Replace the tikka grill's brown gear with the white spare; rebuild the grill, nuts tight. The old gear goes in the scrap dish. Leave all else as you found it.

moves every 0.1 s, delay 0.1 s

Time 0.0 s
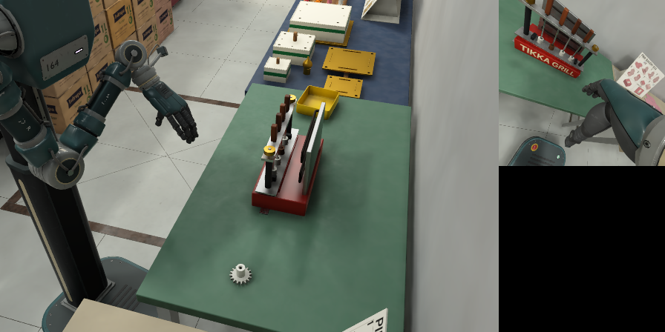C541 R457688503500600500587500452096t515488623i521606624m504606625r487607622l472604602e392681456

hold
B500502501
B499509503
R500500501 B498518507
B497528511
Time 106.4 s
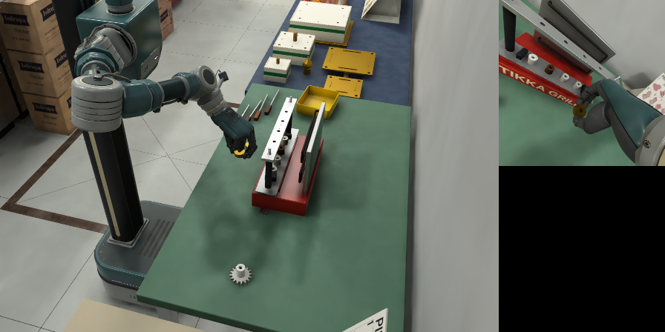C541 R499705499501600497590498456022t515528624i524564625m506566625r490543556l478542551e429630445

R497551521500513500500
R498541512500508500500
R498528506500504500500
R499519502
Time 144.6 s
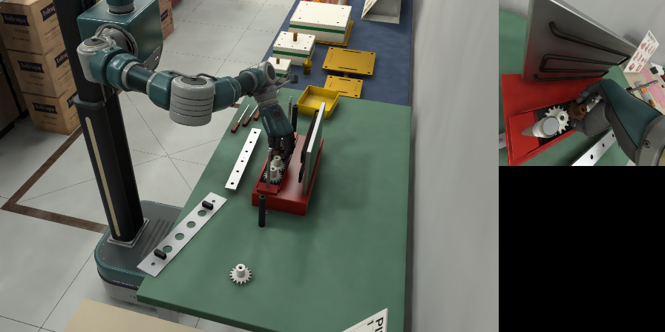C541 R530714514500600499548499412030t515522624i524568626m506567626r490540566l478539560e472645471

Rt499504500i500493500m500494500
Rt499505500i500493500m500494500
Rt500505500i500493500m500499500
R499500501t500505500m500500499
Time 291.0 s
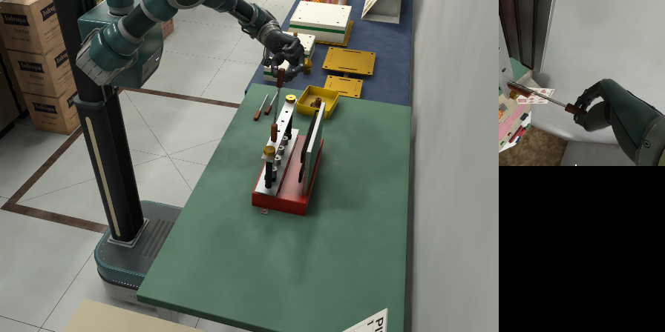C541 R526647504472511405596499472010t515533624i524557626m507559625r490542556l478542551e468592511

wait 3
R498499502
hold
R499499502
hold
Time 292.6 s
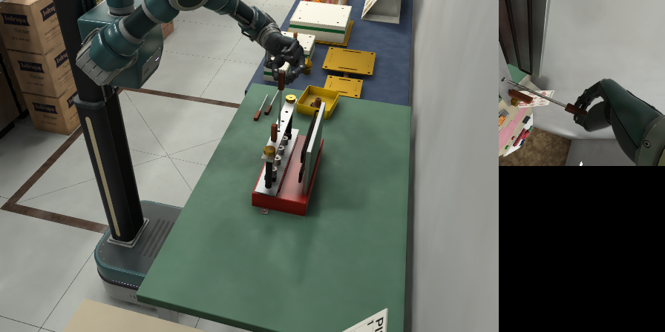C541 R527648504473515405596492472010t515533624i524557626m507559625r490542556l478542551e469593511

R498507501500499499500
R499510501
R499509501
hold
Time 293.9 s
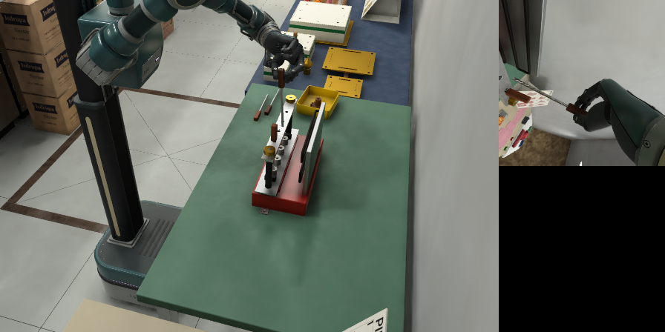C541 R526647504474515405596491472010t516532625i524557626m507558625r490543556l478542551e468592511

hold
hold
R499503501500501502500
R500505501501501504500
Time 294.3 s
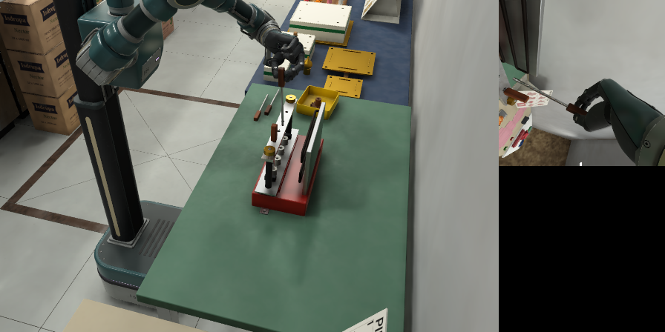C541 R526646504474515405596491472010t516532625i524557626m507558625r490543556l478542551e468592511

R501506501501500505500
R500505501501500504500
R499503501
R499501501500500501500
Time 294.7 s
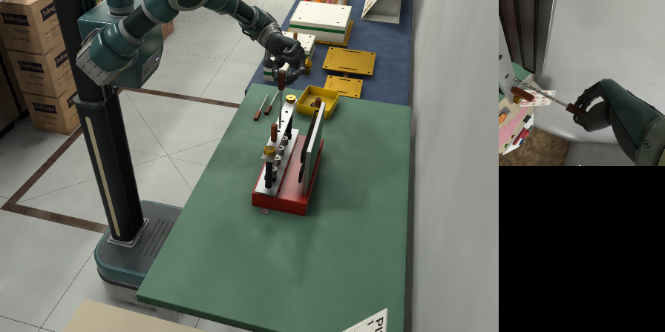C541 R527649504472514405596498471010t516532625i524557626m507558625r490543556l478542551e469593511

hold
hold
R499503502
R499506502501499500500
R499508502
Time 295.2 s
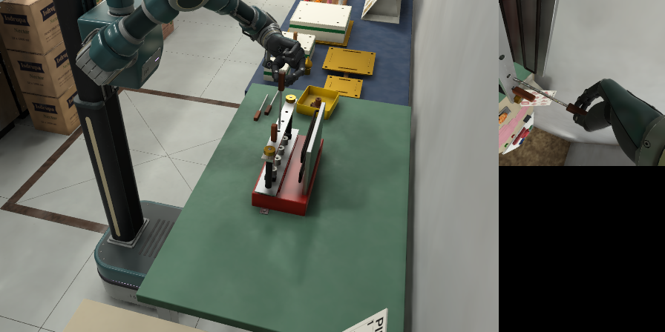C541 R527650504472514405596498472010t516532625i524557626m507558625r490543556l478542551e469594510

R499508501
R499505501
hold
hold
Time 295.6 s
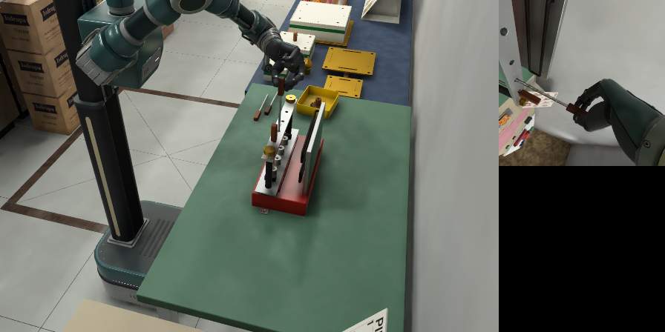C541 R527653504473515405596499472010t516532625i524557626m507558625r490543556l478542551e470595510

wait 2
R499511501t502513496
R498523501499501500500
R499534501
R500538501
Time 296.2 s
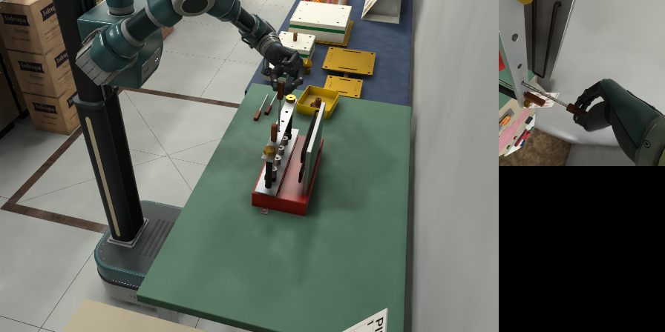C541 R526657504472515405596499472010t516532624i524557626m507558625r490543556l478542551e472597511

R499536501e518528496
R498530501e516528490
R498523501e512523492
R499518501
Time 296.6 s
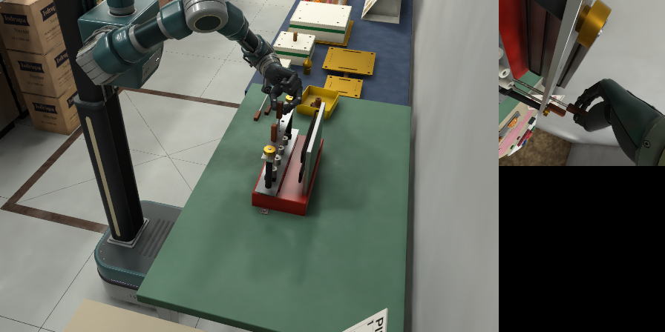C541 R527672504472514405596499471010t515532624i524557626m507558625r490543556l478542551e480608510

R499516502
R499515502
R499510501
hold
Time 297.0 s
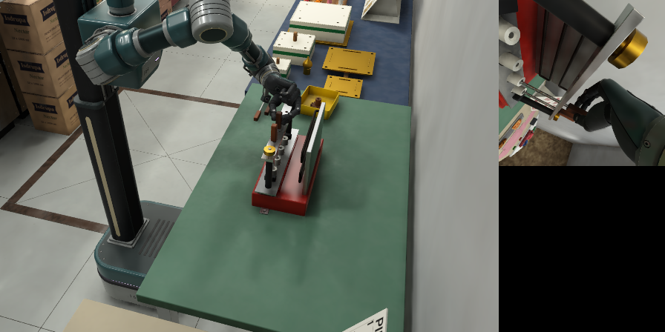C541 R527680504472514405596499471010t516532624i524557626m507558625r490543556l478542551e483614510

hold
hold
Rt501507499i499495499m500498499
R500499501500500499500t499500500i500499500m500499500
Rt500499500i500501500m500501500
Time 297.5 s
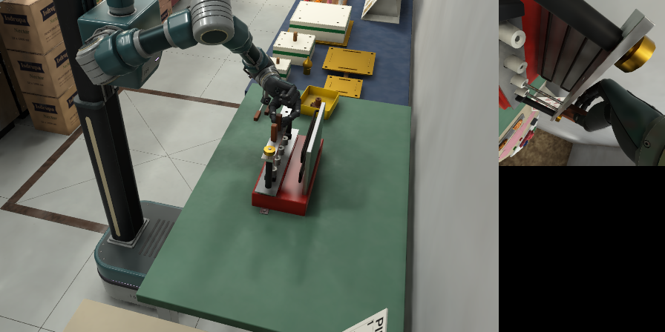C541 R527680504472514405596499471011t515532625i524558626m507558625r490543556l478542551e483614510

R499499501500500501500t500499500i500502500m500502500
Rt500499500i500503500m500503500
R499499503t500498500i500503500m500503500
R502496514t500493499i499510499m500508500r500500503l500498502e504509499
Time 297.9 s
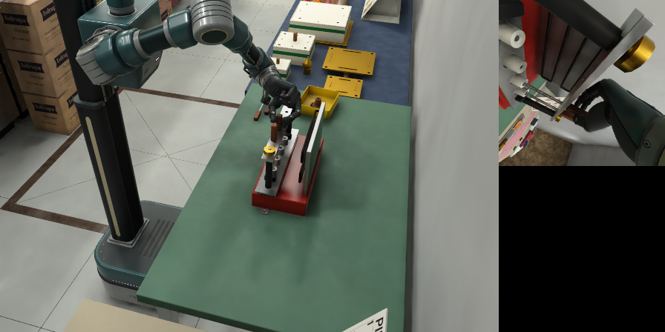C541 R527680504472514405596499472015t515530625i524560627m507560625r490543556l478542551e483614510

R504492527502501499500t500493499i499510499m500509500r500499504l501498503e506511503
R497494541510501496500i500508499r500498507l501498506e503503508
R486497551518500494500t500498500e500496509
R477500555524499493500i500501500r500500503l500499503
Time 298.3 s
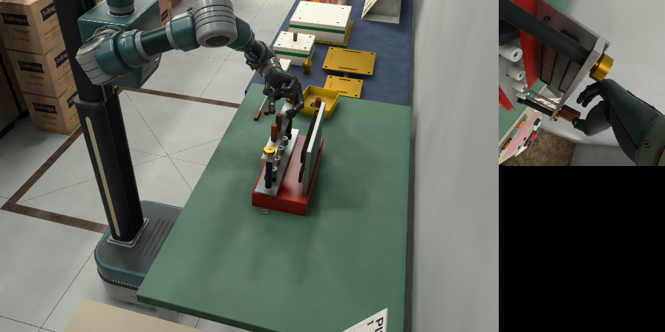C541 R527679513471521406596499471031t515523624i523570626m507570625r490541560l479539555e484616511

R475503554527500492500r500500502l500500502
R476508551529500491500r500500502
R479513549529500491500i500499500l500500502
R483519546529500492500r500500502
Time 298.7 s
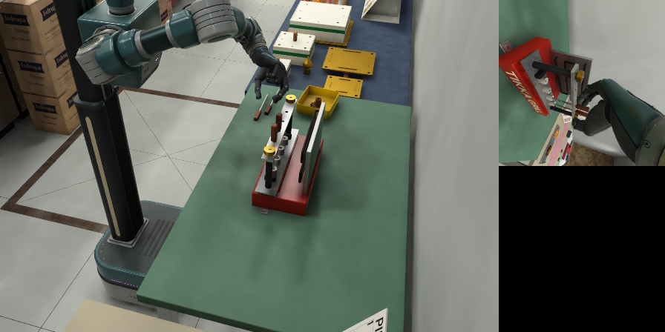C541 R518681536477556420596498472033t515523624i523571626m507570625r490541564l478539558e484615512

R487525544529500492500e504511498
R490531541529500492500e503509499
R493535540528500492500
R496540538528500492500
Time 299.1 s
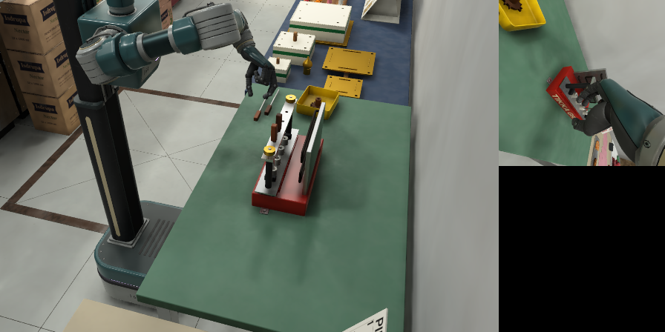C541 R513693556486586450596499471032t515523624i524570626m507570625r490541566l478539560e486619511

R498543536529500491500e509543487
R499543533528500492500e508549486
R499541531526500492500e505544488
R499533525520500494500e503533494
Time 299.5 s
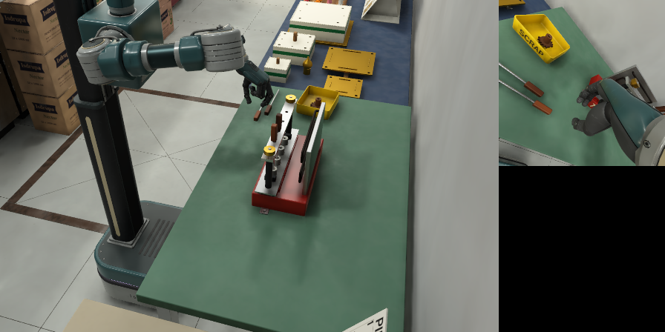C541 R513710572497599488596499471032t515523624i524570626m507570625r490541566l478539560e489635507

R499523517514499495500e501525494
R500511508507500497500
R499505502503500499500
hold
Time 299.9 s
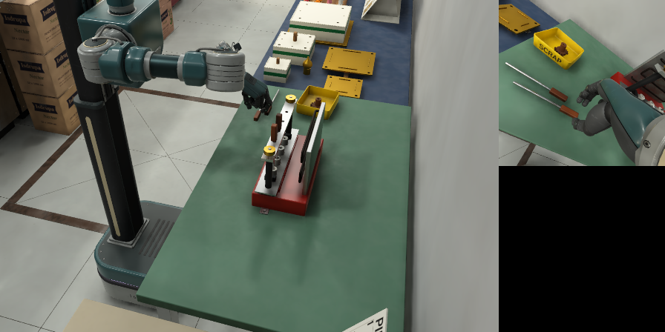C541 R513721581504599510596499471032t515523624i524570626m507570625r490541566l478539560e490646505

R500500500
R500501501t500503500i500497500m500497500
R500510502t500505500i500494500m500495500
R500518503
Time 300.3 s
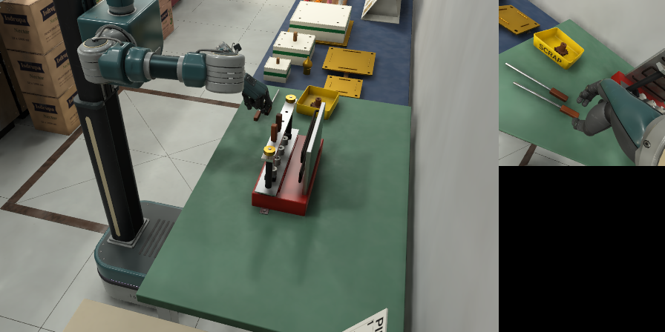C541 R513721581504599511596499471031t515524624i524569626m507570625r490541566l478539560e490646505

R501521503t500504500i500494500m500495500
R500518502t500504500i500494500m500495500
R500510502t500504500i500494500m500495500
Rt500504500i500494500m500495500
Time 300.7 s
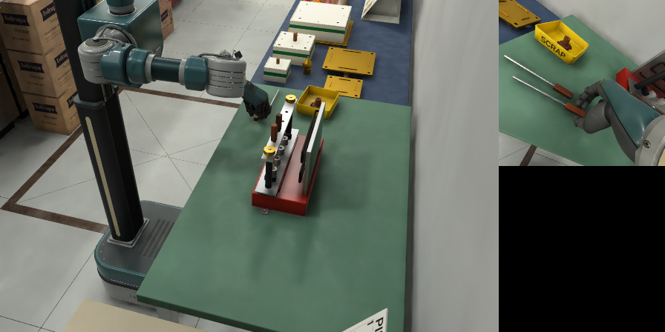C541 R513729582504599511596499471017t515530624i524561626m507562625r490541566l478539560e490651507

Rt500504500i500494499m500496500
Rt500499500i500499499m500495500
Rt500501499i500498499m499500500
R498501500500501500500t500507498i499496499m499499499r500500499l501500499
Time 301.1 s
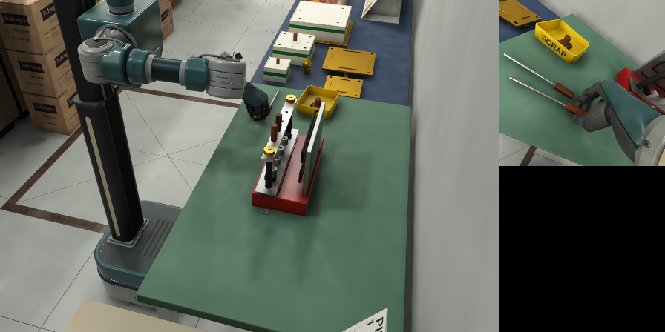C541 R514729582504599511596499471013t515530625i524557626m507558625r490541566l478539560e490651507

R498499500499501500500t501512497i499494499m499498499r500500497l501501498
R499491499494501502500t501514496i499493498m500496498l501501497
R499480498489500503500r500500497e502492508
R498470496481499506500t502512497m500495498r500500497l501500498e503497511
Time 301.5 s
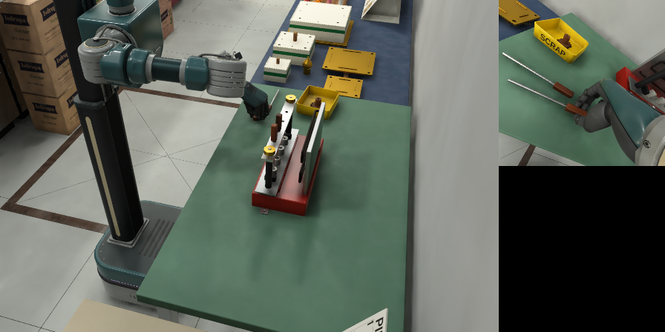C541 R513728581503600507595499470011t514532624i524557626m506559625r490541564l479540558e491650508

R497464493475500508500r500500497l500500498e503505519
R497461492472500509500r500500497l500500498e504506523
R496461490471500509500e504499527
R495461488470500509500r500501497l500501498e501469532
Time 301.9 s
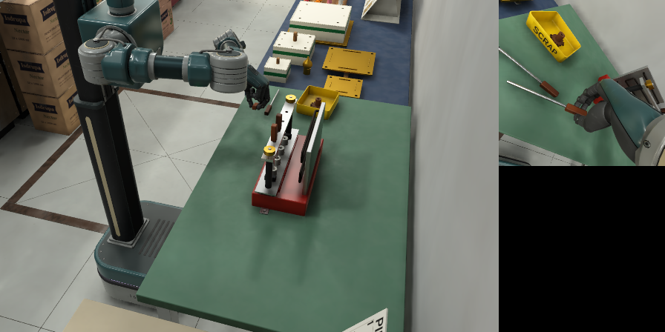C541 R512714577493597476596499471011t515532624i525557626m506559625r490541560l479540555e492651515

R495460486471500509500e497441537
R495455483472500508500e489428534
R497448479473500508500r500501498l500501498e481426530
R503446473477500507500e477437518
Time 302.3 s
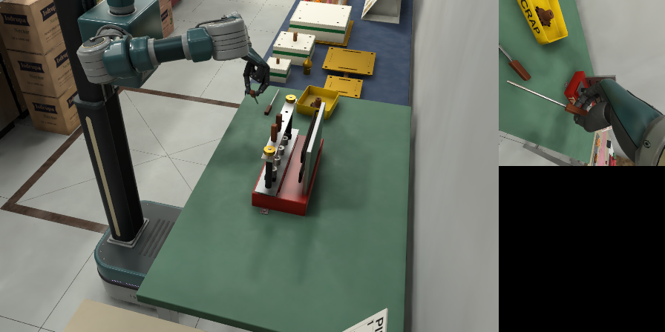C541 R510694568481574435596499471011t515532624i525557626m506559625r490542558l478541553e488623532

R510445469482500505500e477447504
R514446466484500505500e478456495
R514447464485500505500e479462493
R515450462485500504500e480469491
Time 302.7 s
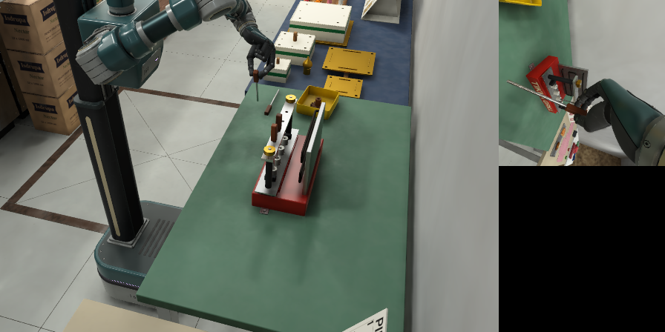C541 R513673557476554420596499471011t515532624i525557626m506559625r490542556l478541551e481607532

R516453460484500504500e482475489
R518459455484500504500e487482484
R520466451484500505500e492489478
R521476447485500505500t503512497i498492498r499501499e498498472
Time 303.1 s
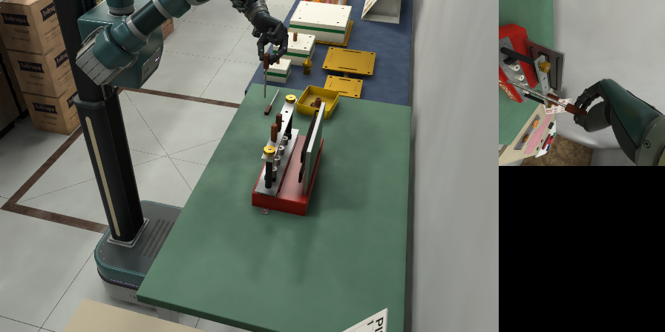C541 R520652539473534410596499471011t515532624i525557626m506559625r490542556l478541551e473596527

R520485448486499504500e502505470
R515497461490499502500e505509476
R508506478494499501500e506510487
R503506492e504507495
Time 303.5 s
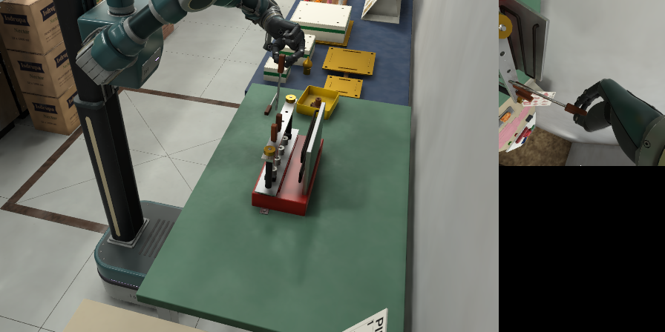C541 R528645518471515405596499471011t515532624i525557626m506558625r490543556l478542551e473597516

R500502499498500500500e502503499
R499499501499500500500
hold
R499501501
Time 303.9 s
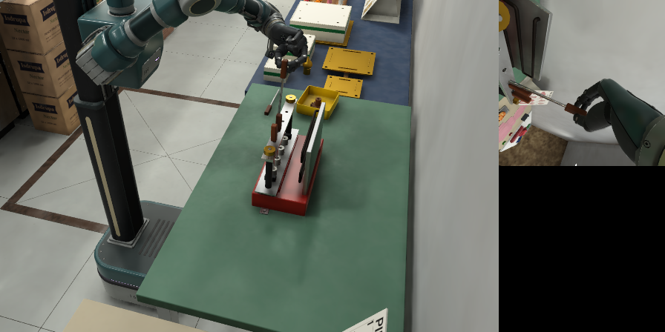C541 R529646516472512405596499471011t515532625i525557626m506558625r490543556l478542551e474598515

R501503501501499497500
R502505501502499494500
R501504501
R500501501501500498500
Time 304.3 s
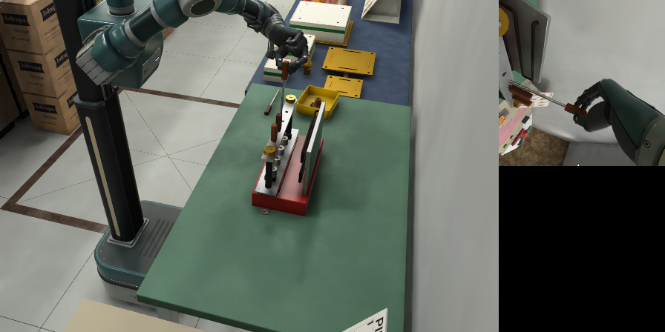C541 R530648516473514405596496472011t515532625i525557626m506558625r490543556l478542551e475599514

hold
hold
R499503501
R499507501499500499500
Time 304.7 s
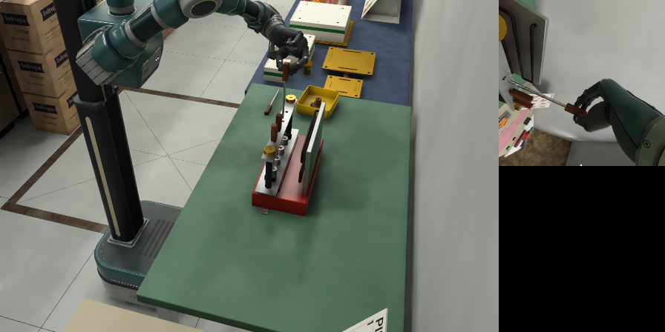C541 R530648516473516405596494472011t515532625i525557626m506558625r490543556l478542551e475599514

R499510501
R499509501
Rt502512496i498492496
hold
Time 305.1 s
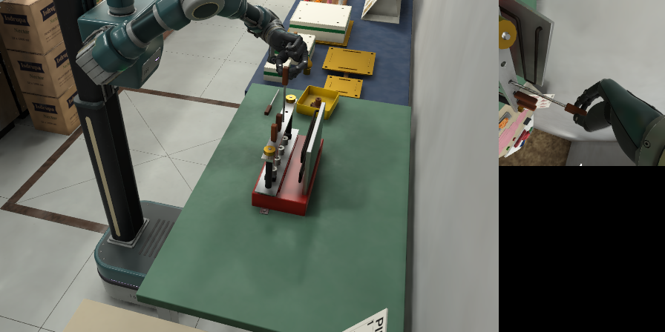C541 R530652516473515405596493472011t515532625i525557626m506558625r490543556l478542551e476601515

hold
hold
R499511501
R499523500499501501500
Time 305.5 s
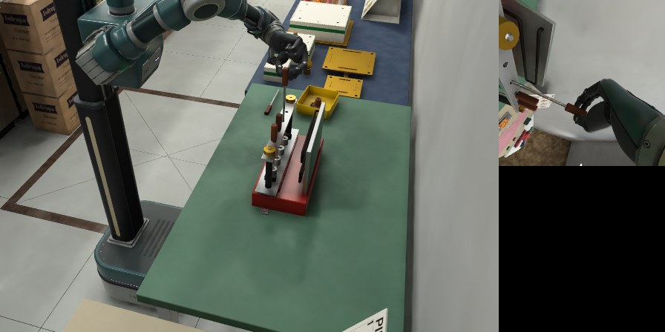C541 R530652516473515405596493472010t515532624i524557625m506558625r490543556l478542551e476601515

R499534500
R499539501
R499536502
R499530501
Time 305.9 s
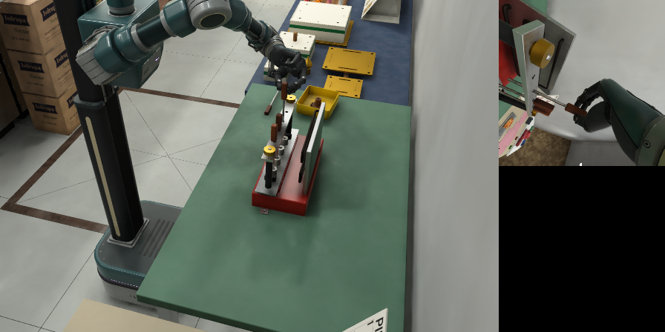C541 R530665515472514405596494471010t515532624i524557625m506558625r490543556l478542551e481608516

R499523501
R499519501
R499516501
R499515501
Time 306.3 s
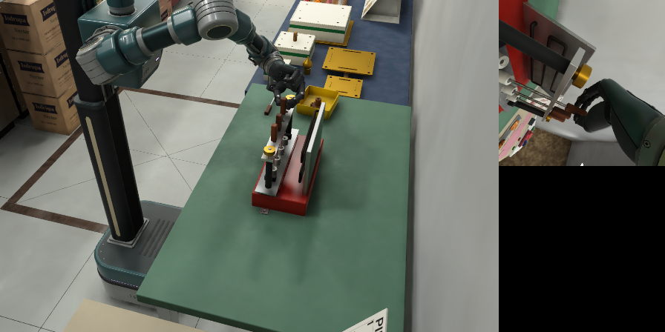C541 R530675516472514405596494471010t515532624i524557625m506558625r490543556l478542551e485615518

R499509501
hold
hold
hold
hold
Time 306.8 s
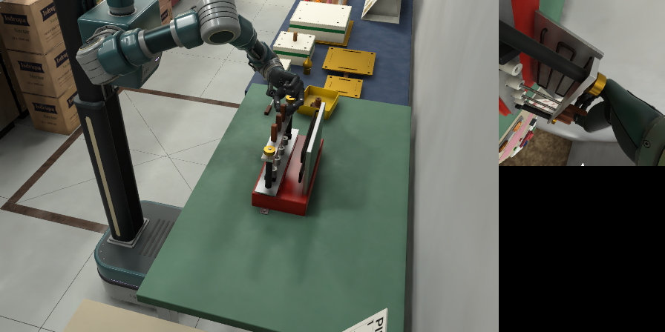C541 R530680516472514405596494471010t515532624i524557625m506558625r490543556l478542551e486618518

R499499500
hold
R499499500
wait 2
R499499501499500499500t501506499i499496499m500498499
Rt501500500i500499500m500499500
Rt500499500i500501500m500501500
Rt500499500i500502500m500502500
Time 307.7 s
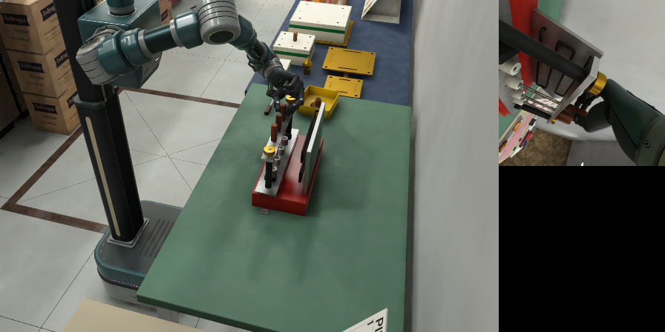C541 R530679515473514405596493471012t515531625i524557626m506558625r490543556l478542551e486618518

Rt500499500i500503500m500503500
R500499502t500498500i500503500m500503500
R503496513501500501500t500492500i500511500m500509500r500498504l500499502
R505492526503500500500t500493500m500509500r500499504l501498505
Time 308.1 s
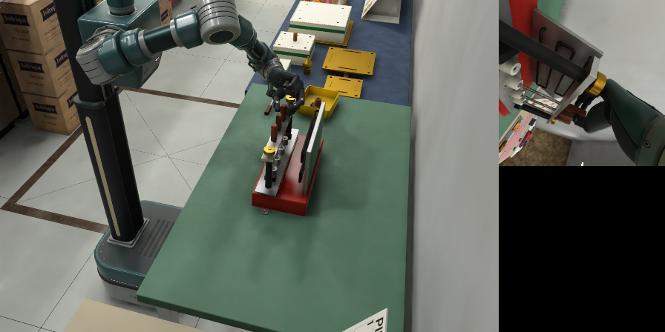C541 R530679515473514405596493471017t515529625i525560626m506561625r490543556l478542551e486618519

R502490542510500497500t500496500i499508500r500498507l500499504
R497491554519500495500
R493494558525500493500r500501503l500500502
R491498556527500492500r500500502e501503502
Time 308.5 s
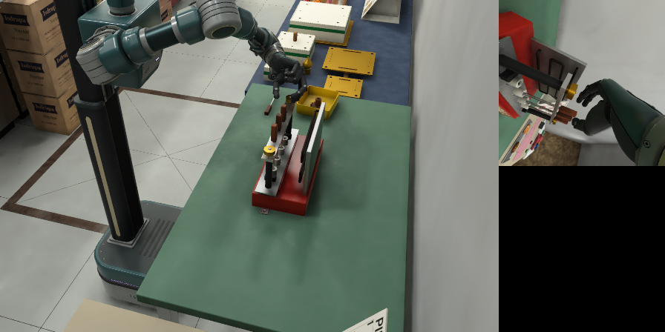C541 R531677531473528408595494471032t515523625i524570626m506570625r490541563l478540556e486617525

R491506551528500492500r500500502l501500502e506515495
R492514547529499492500e509525488
R492522542529499492500r500500502l501500502e512537486
R491529539528500492500e511541486
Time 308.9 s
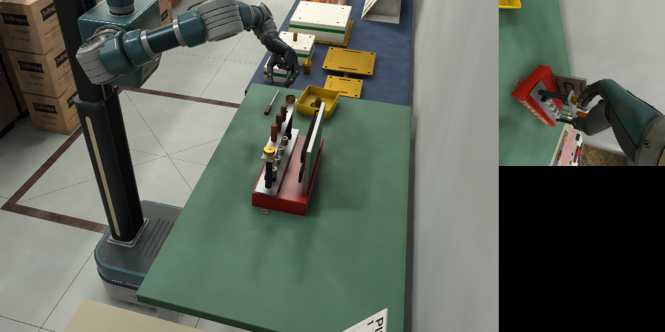C541 R528680554480565427595496470032t515523625i524571626m506570625r490541565l478540558e488622524

R492536536528500492500e508539486
R492540534528500492500l500499501
R492543532529500492500r500499500
R492545531529499492500e502551482
